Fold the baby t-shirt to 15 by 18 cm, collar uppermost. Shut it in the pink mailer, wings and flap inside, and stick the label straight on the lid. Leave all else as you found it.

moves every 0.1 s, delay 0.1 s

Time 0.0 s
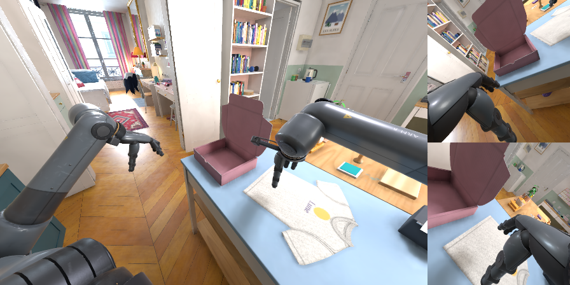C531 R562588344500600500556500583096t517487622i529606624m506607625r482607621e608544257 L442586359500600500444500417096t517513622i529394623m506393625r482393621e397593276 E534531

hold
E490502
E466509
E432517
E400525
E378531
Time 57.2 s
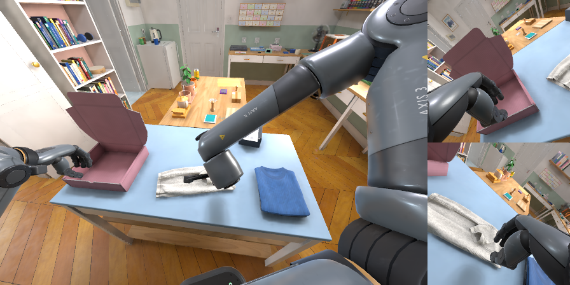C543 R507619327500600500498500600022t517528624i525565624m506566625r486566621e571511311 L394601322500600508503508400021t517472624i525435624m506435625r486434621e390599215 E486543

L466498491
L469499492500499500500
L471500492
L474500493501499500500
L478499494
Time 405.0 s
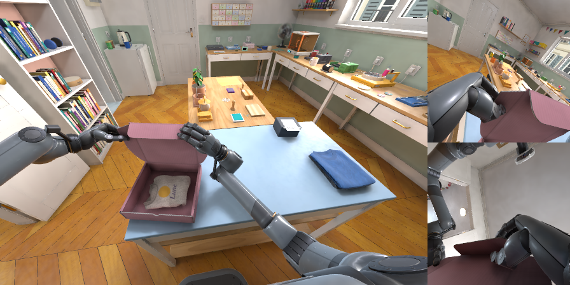C543 R479585347411479540498413452020t517528624i525564624m506565625r486566621e568626270 L419594356589542516518500402000t517463623i524448625m506447625r487446621e378570235 E491543

R502496499490500500500t500483500i502517500m500517500r499516500
R501495498488500500500i502516499m500512500
R501494497486500500500t500493500i501512499
R501493497484500501500i501507499
R501491497483500501500i500503500
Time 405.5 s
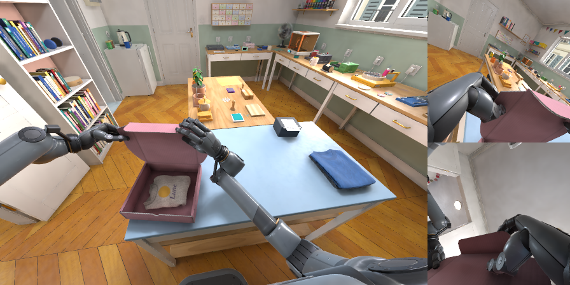C543 R480583346411488544498405470058t517511624i527586624m506583625r484583621e569627264 L419594356589542516518500402000t517463623i524448625m506447625r487446621e378570234 E491543

R501491497483499501500
R501492497484500501500i500498501
R501492498484500501500i500496501
R501492498485500500500i500495501
R501492498487500500500
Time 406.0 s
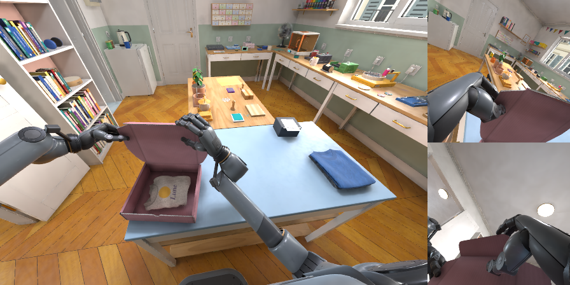C543 R480579345411500545500400501059t517510624i527587624m506584625r484583621e571628258 L419594356589542516518500402000t517462623i524448625m506447625r487447621e378570234 E491543

R501494498488500501500
R501495498490500501500
R500497499494500500500
hold
hold
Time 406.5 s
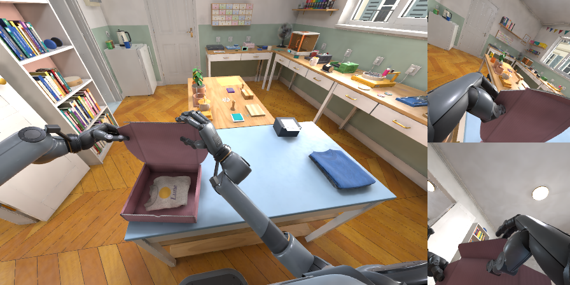C543 R480576344411509544501402521057t517510624i527584625m506584625r484583621e573628256 L419594356589542516518500402000t517462623i524447625m506447625r487447621e378570234 E491543

R505498499498500500500t500501500i500498500m500498500r500498500
R509496498496500500500t500505500i500495500m500495500r500495500
R511496498495500500500m500495500
R511497498494500500500t500505500i500495500m500495500r500496500
R512497498493500500500t500501500i500499500m500499500
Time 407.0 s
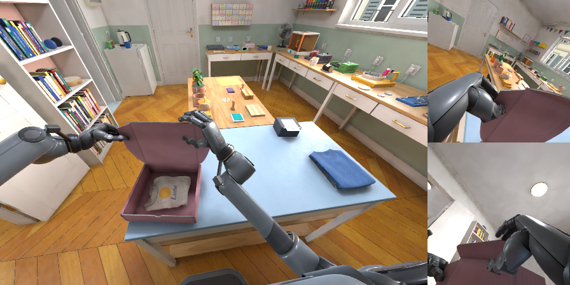C543 R483575343411512543500404527050t517513624i527580625m506580625r485579621e576628255 L419594356589542516518500402000t517462623i524447625m506447625r487447621e378570234 E491543

R513496498493500501500t500507499i500496499m500497499
R513496498492499501500t500501500i500499500m500499500r500499500
R513497498492499500500t500507499i500495499m500497499
R514497499491500500500t500499500i500501500m500501500
R514497500491500500500m500501500
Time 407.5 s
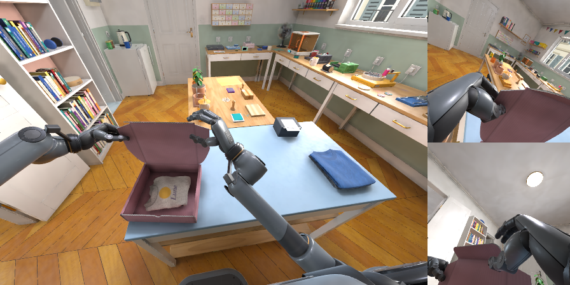C543 R490574342410517541501408540042t517518623i526576624m506576624r485577621e584625254 L419594356589542516518500402000t517462623i524447625m506447625r487447621e378570234 E491543

R514498500491500500500i500502501
R514499502490500500500
R513499504489500500500
R513499506487499501500
R513501508485500501500
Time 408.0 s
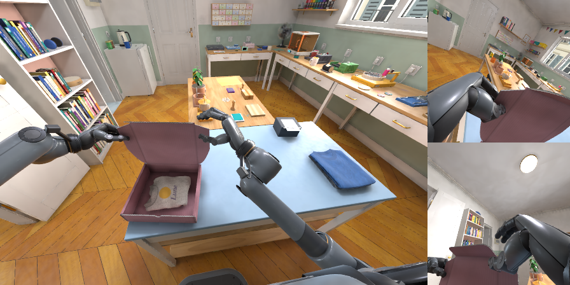C543 R497573343410524537501418557043t517517623i526577625m506577624r485577621e594621255 L419594356589542516518500402000t517462623i524447625m506447625r487447621e378570234 E491543

R514502509484500500500
R515503509483500500500
R516504509483500500500
R516506509483500500500e526475509
R514507509482500500500
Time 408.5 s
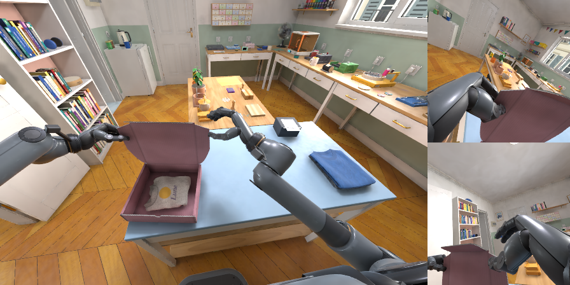C543 R505575347410533527501439579043t517517623i526577625m506577624r485577621e606612259 L419594356589542516518500402000t517462623i524447625m506447625r487447621e378570234 E491543

R513508509482500500500
R510509507482500500500
R507509505483500500500
R504508503484500500500
R501508503486500500500
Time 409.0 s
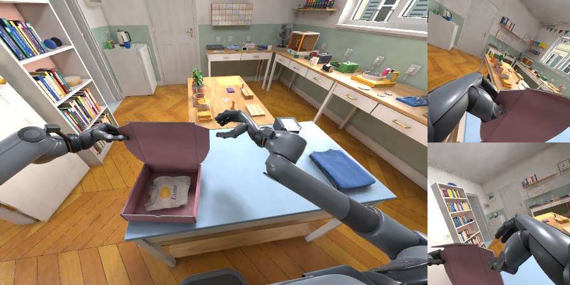C543 R511579351409540515501468595043t517517623i526577625m506577624r485577621e617598264 L419594356589542516518500402000t517462623i524447625m506447625r487447621e378570234 E491543

R498509503488500499500
R497511504489500499500
R496511505489500500500
R495510505489500500500
R494510505490500500500
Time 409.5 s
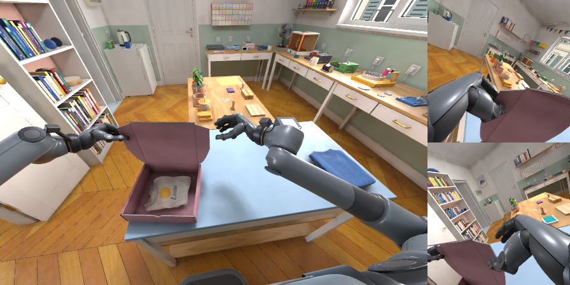C543 R510584353409542505501492600043t517517623i526577625m506577624r485577621e619592269 L419594356589542516518500402000t517462623i524447625m506447625r487447621e378570234 E491543

R494509504492500500500 Lt501488496i500506498
R494508503493500500500
R494506502496500500500
R492506501
R491506501
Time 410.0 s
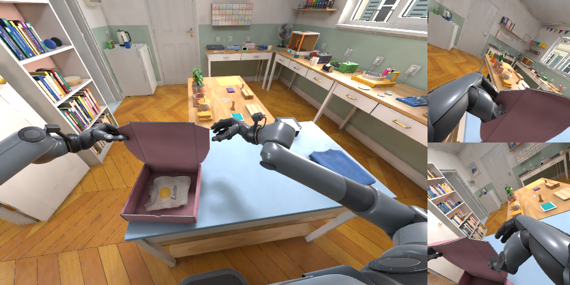C543 R507589354409542499501506600043t517517623i526577625m506577624r485577621e617592274 L419594356589542516518500402000t517462623i524447625m506447625r487447621e378570234 E491543

R490505500
R490505500
R489504499
R489503499
R490503499
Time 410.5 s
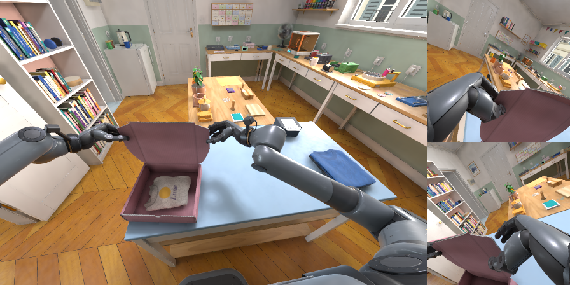C543 R502592355409542499501506600043t517517623i526577625m506577624r485577621e612597276 L419594356589542516518500402000t517462623i524448625m506447625r487447621e378570234 E491543

R491503499e494504504
R492503499
R495501499
hold
hold
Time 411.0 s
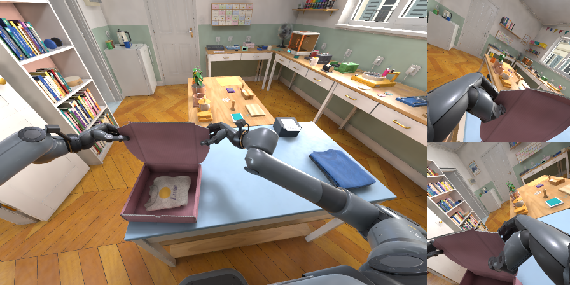C543 R497594354409542499501506600043t517517623i526577625m506577624r485577621e609600278 L419594356589542516518500402000t517462623i524448625m506447625r487447621e378570234 E491543

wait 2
R501499501t500502500i500497500m500497500r500497500
R502499502t500505500i499494500m500495500r500495500
Rr500495500
R501500501t500504500i499494500m500495500r500495500
Rt500503500i499494500m500495500r500495500
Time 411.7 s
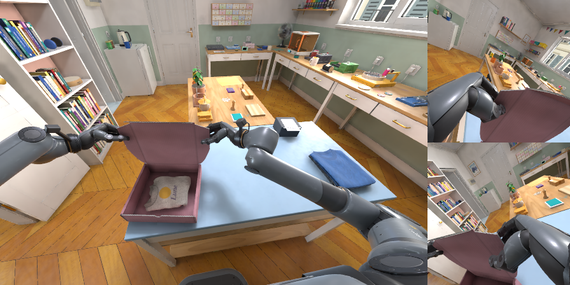C543 R498593355409542499501506600034t517521623i526571625m506572624r485572621e609599278 L419594356589542516518500402000t517462623i524448625m506447625r487447621e378570234 E491543

Rt500503500i499494500m500495500r500495500
Rt500503500i499494499m500495500r500495500
Rt500503500i499494499m500495500r500495500
Rt500504500i499494500m500495500r500495500
Rt500504500m500495500r500495500
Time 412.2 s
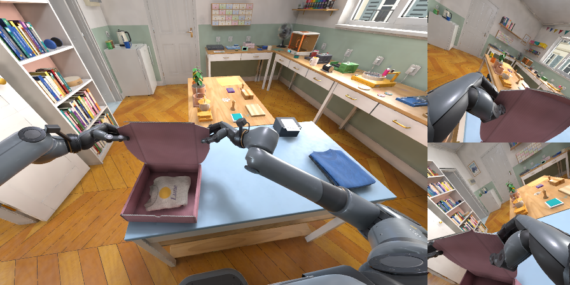C543 R498593355409542499501506600021t517526623i525562624m506565624r486565621e609599278 L419594356589542516518500402000t517462623i524448625m506447625r487447621e378570234 E491543

Rt500504500i500496500m500495500r500495500
Rt500504500i499494500m500495500r500495500
Rt500504500m500495500r500494500
Rt500504500i500499500m500495500r501494500
Rt500504500m500495500r501494500
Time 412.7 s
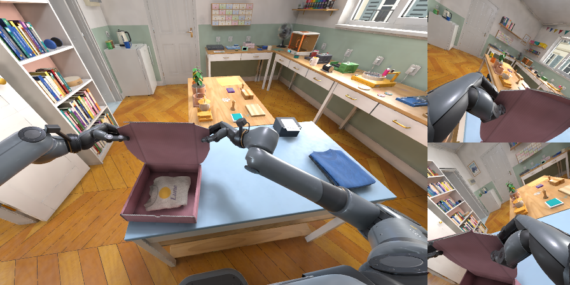C543 R498593355409542499501506600008t517531623i524555625m506557625r487557621e609599278 L419594356589542516518500402000t517462623i524448625m506447625r487447621e378570234 E491543

Rt500504500m500495500
Rt500505500i500501500
R500500501t500505500
R499499504500499500500t500501499i500498499r500497499 L499499500500498500500
R499499506500498500500t501506498i500495499m500497499r500498499
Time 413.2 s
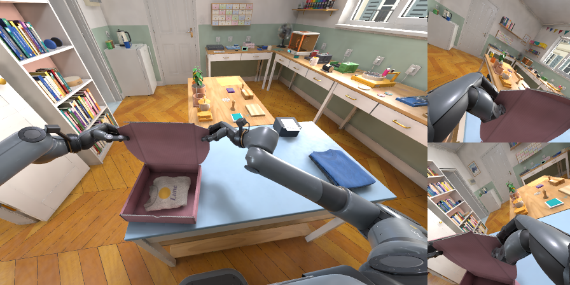C543 R498593355409542499501506600002t517536624i524557625m506553625r487552622e609599278 L419594356589542516518500402000t517462623i524448625m506447625r487447621e378570234 E491543

R500499508501497500500t501510496i499493498m500496498r500497499 L500499501500498500500
R500498509501497500500t501513496i499494498 L500499501500497500500
R500498509501497500500i500495498m500495498 L500498501501496500500
R500499510501497500500 L501499500501497500500
R500499510500497500500t502512496r500497499 L501499500500497500500
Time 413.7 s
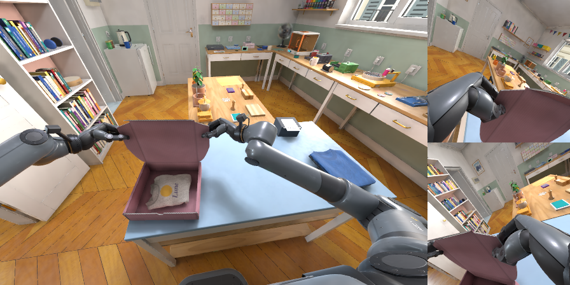C543 R497593360410542494496505600000t517537623i524552624m506552625r487551621e610595282 L419594357588542522523501403000t517462623i524448625m506447625r487448621e378569233 E491543

R500499511500497500500 L501499501500497500500
R500499511501497500500
R499500511501496500500 L500500501499501500500
R499500511501496500500 L500500501499503500500
R499500510500497500500 L500500502499503500500
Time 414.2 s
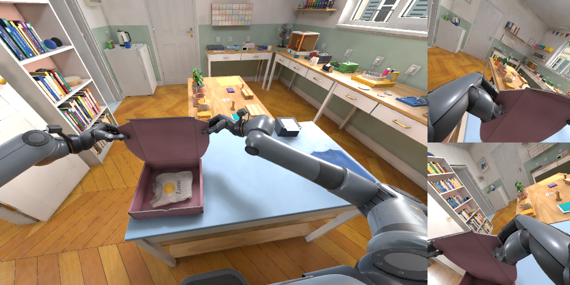C543 R497593365410542489489503599000t517537623i524552624m506552625r487551621e610590287 L419593357588542523525501403000t517462623i524447625m506447625r487448621e378567233 E491543

R499500509500498500500 L501501501498503500500
R500501508501498500500 L501501501498503500500
R500500508501498500500 L501500501499503500500
R499500507500498500500 L501500501499502500500
R499500506500498500500e499492506 L500501500499502500500
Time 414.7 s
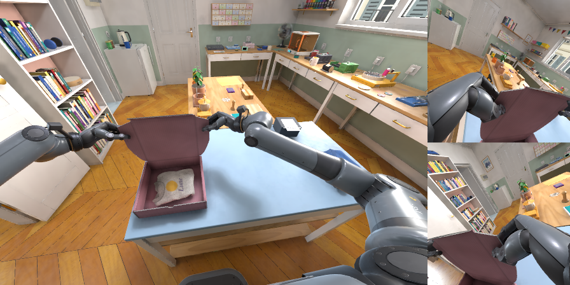C543 R497593370411542485484502599000t517537623i524552624m506551625r487551621e608586291 L419594358589542517519499402000t517462623i524447625m506447625r487449620e378570236 E491543

R500501503
hold
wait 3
Rt502516494i499493497m500494496 Lt503484495i499509497m500503499r500503498
Rt502517494r500497499 Lt503483494i499509496e502510500
Li499510496m500504499e505523499
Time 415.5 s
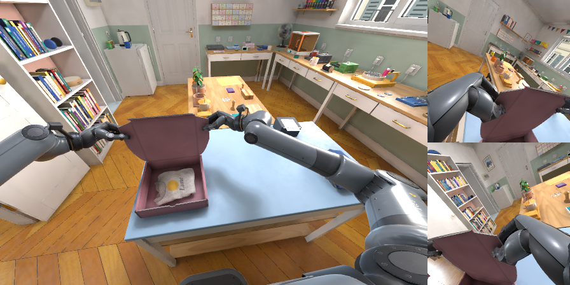C543 R497593371411542483483502598000t517537623i524552624m506551625r487551621e608584293 L420594358589542515518498402000t517462623i524447625m506447625r487449620e379571236 E491543

Rm500494497 L499500500e508530499
Le510531500
L499500500e512531502
L499500499e514531503
R500500500500501500500 L498500498500498500500e512525500
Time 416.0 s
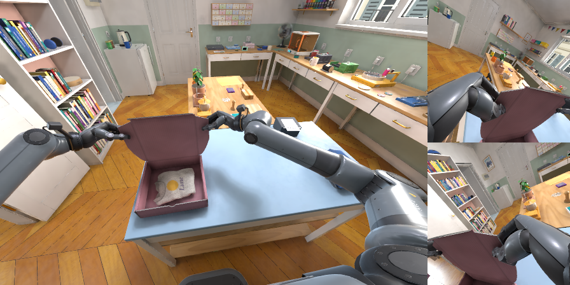C543 R496593371411542483483502598000t517538623i524552624m506552625r487551621e608584293 L420594358589542515518498402000t517462623i524447625m506448625r487449620e383586236 E491543

R500500500500505500500 L498500498500494500500e507515494
R501500498500508499500 L499500498500491501500t502483493m500504498r500502499
R501500497500510499500 L499500498500490501500
R501500498500512500500 L499500498499489500500
R501500498499513500500 L499501498499487500500
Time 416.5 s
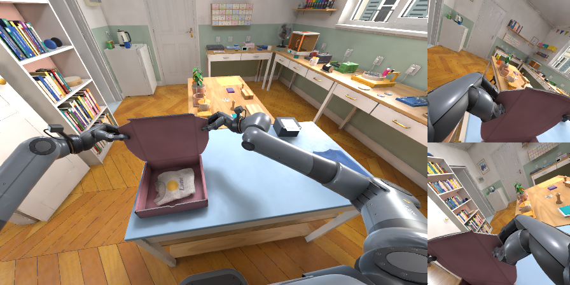C543 R496593371410543493493502600000t517538623i524552624m506552625r487551622e607590290 L420594358587543525528498404000t517462623i524448625m506447625r487448620e386592233 E491543

R501500498499514500500r500495498 L499501498499486501500e499499485
R501500497500515500500 L500501497499485500500
R501500497500516500500e483525489 L501501497500484500500
R501500497500516500500 L500502497500484500500
R501500497500516500500 L500502496499484500500
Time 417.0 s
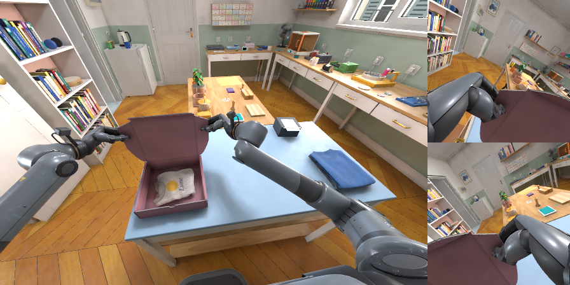C543 R496593371411543517519502598000t517537623i524552624m506552625r487552622e599605284 L420594357577543546552498415000t517462623i524448625m506447625r487446621e387594225 E491543

R500500497500516500500 L500502496499483500500i499508497
R500500496500517500500t503517494r501492496 L500503496499482500500
R499500495499518500500 L500503496499482500500
R499500495499516500500e479511499 L501503495499484500500
R498500495500513499500e483507501 L500503495499486500500
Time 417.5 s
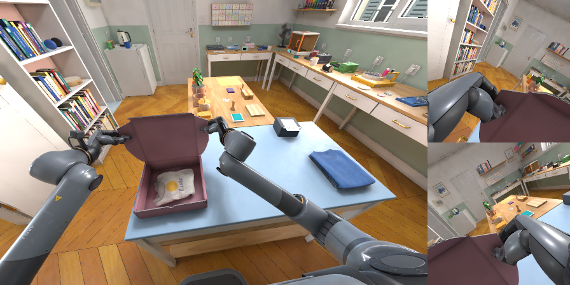C543 R496593369421543543548501588000t516536623i524551623m506552625r487554623e586616280 L420593356560543568575499434000t517464623i524449625m506447625r487445622e399610225 E491543

R498500495500511499500i500495498e485505501 L501504495499488500500
R497500495499510500500 L501504495499489500500i500506498
R497501494499509500500 L502504495499490500500
R497501494499509500500 L503505495499491500500
R496501495499508500500 L503505496499492499500
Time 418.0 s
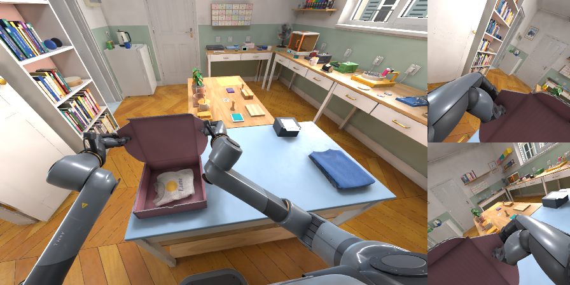C543 R496593367431543558565500576000t516536623i524551623m506552625r487555623e578619280 L422593354544543579587500452000t516464623i524449625m506447625r487444622e408618226 E491543

R495501495499505500500 L504504497499494499500
R494501496499504500500 L504504497499496500500
R494501496 L505505498499498500500
R493501496499502500500 L506505499499498499500
R493501496 L507504499t504482494m500505497r500507496
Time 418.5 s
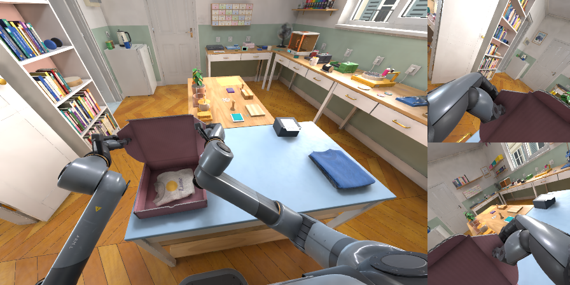C543 R495593364438544565572500569000t516537623i524551623m506552625r487554623e573620280 L423593351536543583592500460000t517463623i524449625m506447625r487444622e413621226 E491543

R493501497500501501500 L507504500499499499500
R494501498500501501500 L508504501
R495501498499501501500 L507504501499500500500i500508497m500506497r500505497
hold
L504504503499500499500
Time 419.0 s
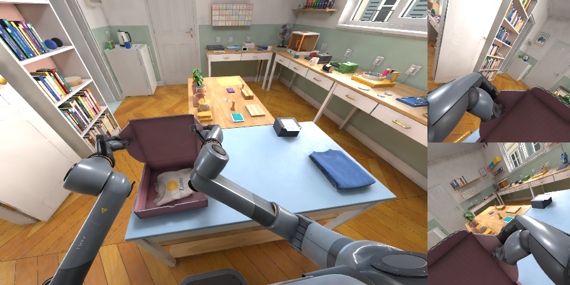C543 R493593363440544567574501567000t517537623i524552624m506552625r487551621e570620280 L425593351533543584593500463000t517461623i524448625m506446625r487445620e415622227 E491543

R497500501 Lt502484494r500503498
hold
R497501500500499500500t502511496i500496498m500495497r500496498 L504504502t502489496i500506497m500504498r500502499
R497502498500498500500t501503499i500499499m500499499r500499499 L505505500498502499500t501497499i500502499m500501499r500501500
R497502496t500499500i500501500m500501500r500501500 L506506498t500501500i500499500m500499500r500500501
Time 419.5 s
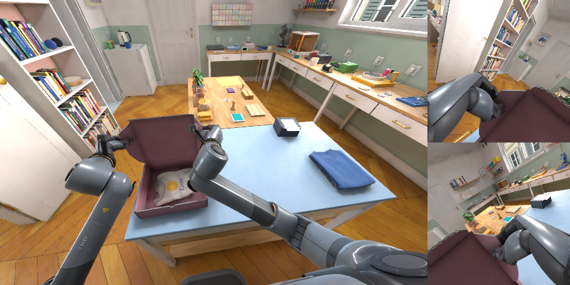C543 R493593362440544567574500567000t517537623i524552623m506552624r487551621e570620280 L425593350533543584593500464000t517461623i524447625m506446625r487444620e415622227 E491543

R497503495500497501500t500499500i500501500m500501500r500502500 L507506498499503500500t500502500i500499500m500499500r500499500
R496504495t500498500i500502500m500502500r500502500e506500499 L507506498499504500500t500503500i500499500m500499500r500499499
R496503495499497500500t500497500i500502500m500502500r500502500e505500499 L507504496500504500500t500503500i500498500m500498500r500499499
R496501494500496500500t500493500i501507501m500508500r500505499e504500498 L507503495500504500500t500507500i501492500m500493499r500495499
R495501493500496500500t500489500i501513501m500515499r499511499 L506502495500504500500t500513500i501486500m500488499r499493499
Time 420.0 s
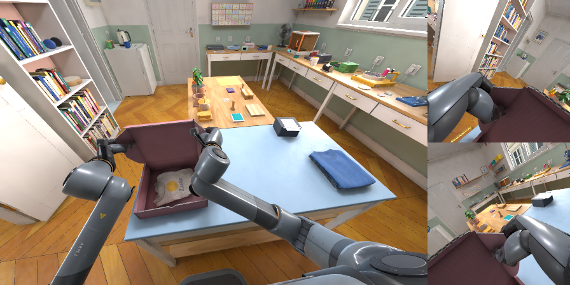C543 R492595359437544564572501570005t517534623i524555624m506555625r487557622e572621279 L427595348537544582591499460005t517465623i524444625m506443625r486439621e415622223 E491543

R495501494500496500500t500490500i501513501m500514500r499516498 L506501495500503499500t500517500i501487500m500488500r499486500
R494500496500496501500t500494500m500508500r499514498 L506501496500503499500t500509500m500493500r499488500
R495500497500497501500t500498500r499510498 L506501498500504500500t500501500i500497499r499490500
R496500497500497500500r500500501 L506500499500504500500r499494500e494496497
R496500497500496500500r500496501 L506500499500503500500r500501501
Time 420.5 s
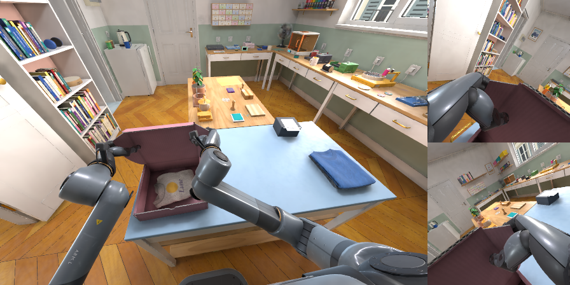C543 R490595357433543560567501574029t517524623i526569625m506570625r485575619e573621278 L430595346542544580589499454031t517478623i526431625m506431625r485423620e414621220 E491543

R495500497500497500500 L507500500500503500500r501506501
R496500498500498500500r500495500 L507500500500503500500r501508500
R496500498500498500500r500495500 L506500501500503500500r501507500
R497500498500498500500 L505500501r501506500
hold
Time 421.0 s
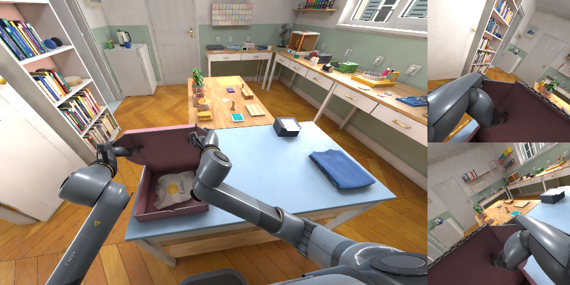C543 R487595355430543557563501578030t517524623i526569625m506570625r485571621e574621278 L434596346546543577586499449030t517477623i526430624m506430625r485428621e413620220 E491543

Rr500497500
Rr500497500 Li500500501r500502499
hold
R500500501t500497500i500504499m500504500r500501499 Lt500504500i500496500m500496500r500497499
R502499502500499500500t500496500i501506499r500502499 L498499501500501500500i500495500r500496500
R504499503500498500500r500503499 L495498502500502500500r500496500
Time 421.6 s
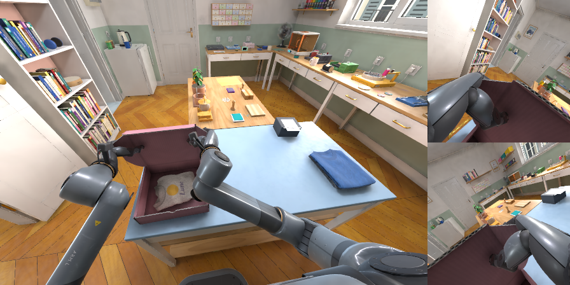C543 R487595356429544556562501578033t517522623i526571624m506571625r485570621e574621278 L434596346547543577586499449034t517478623i526428625m506429625r485430621e413620220 E491543

R507499505500498500500i500503500r500503500 L492499502500502500500i500497500r500497500
R508499506500498500500i500500501 L490499502500503500500i500500499
R509498506500497500500i500499501 L489499503500503500500i500501500
R510498507500497500500 L488498503500503501500i500501500
R510499507500497500500i500499500e513495501 L488498503500503500500
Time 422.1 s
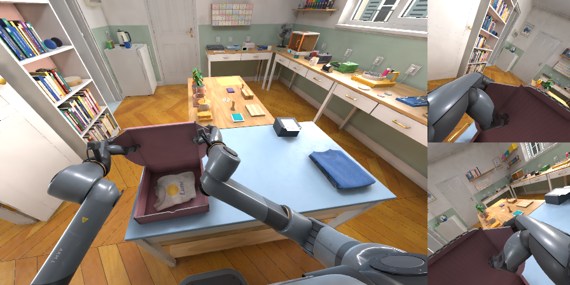C543 R491594358427544552558501581038t517520623i526575625m506574625r485573621e578620277 L429595347551543574583498444038t517481623i526426625m506426625r485426621e409618219 E491543

R510499507500497500500 L489498503500503500500
R509498506500497500500 L490498503500503500500
R508498505500497500500 L491498502500503500500
R506499505500498500500 L491499502500502500500
R505499504500498500500 L493499502500502500500
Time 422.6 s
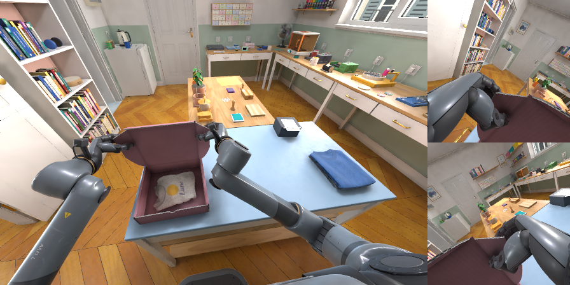C543 R496593362424544548554501584038t517520623i526574625m506574625r485573621e585618277 L424594349555543571580498439038t517481623i526426625m506426625r485426621e404614219 E491543

R503500502 L496499500
Lt500499500
L500500500
hold
Rt500503500i500497500m500497500r500497500 L500500499t500497500i500504500m500504500r500503500
R502498497500499500500t500505500i500495500m500495500r500496500 L501498497500501500500t500496500i499505500m500505500r500504500e496496497
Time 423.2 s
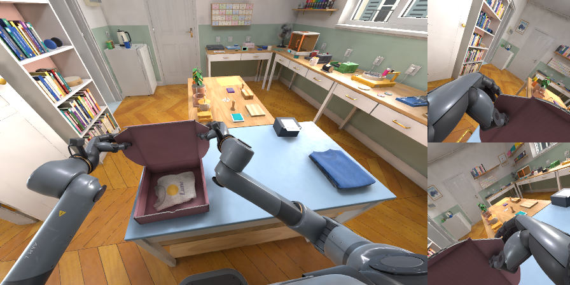C543 R497593362423544547552501585038t517520623i526574625m506574625r485573621e586617277 L422594349556544571579499438038t517480623i526426625m506426625r485426621e403613219 E491543

R504497494500498500500i500495500m500495500r500495500 L501497495500502500500t500496500i499505500m500505500r500504500e493493495
R506495493499496500500t500504500i500495500m500495500r500496500 L501495493500503500500t500496500i499506500m500505500r500504500
R506494492499496500500t500503500i500495500m500495500r500496500 L500495492499503500500i499506500m500505500r500504500
R505495492500496500500t500503500i500495500m500495500r500496500 L501495493499503500500t499497500i499506500m500505500r500504500
R504497494500497500500t500504500i499495500m500495500r500496500 L501496494t499497500i499506500m500505500r500504500
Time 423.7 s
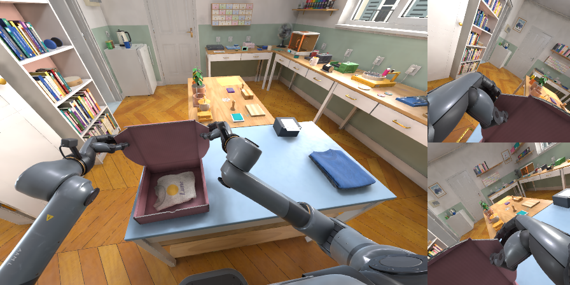C543 R499591359421544542548502588024t517526623i525566625m506566625r486567621e589616276 L422592346559544568576498435024t517475623i525435625m506435625r486432621e400609216 E491543

R502498497i499495500m500495500r500496500 L500498497500501500500t500496500i499506500m500505500r500504500
Rt500504500i499495500m500495500r500496500 L500500499500501500500t500496500i499506500m500505500r500504500
R500500500t500504500i499494500m500495500r500496500 Lt500496500i499506500m500506500r500504500
Rt500504500i499494500m500495500r500496500 Lt500496500i499506500m500506500r500504500
Rt500504500i499494500m500495500r500496500 Lt500496500i499506499m500506499r500504500
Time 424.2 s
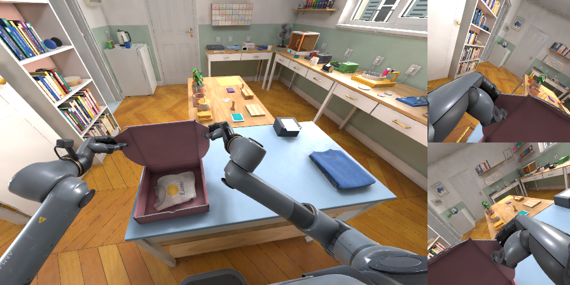C543 R500590358420544540546502589011t517531623i524558625m506558625r486561621e592616275 L423591344560544567575498434010t517470623i524444625m506442625r486438621e399608214 E491543

Rt500504500i499494500m500495500r500496500 Lt500496500m500506499r500504500
Rt500504500m500495500r500495500 Lt500496500r500504500
Rt500505500r500495500 Lm500499500r500504500
Rt500504499i500496499m500499499r501492500 Lt501494498i500502499m500501499r501509500
Rt501510496i500494497m500497497r500499499 Lt501489496i500506498m500503498r500501500
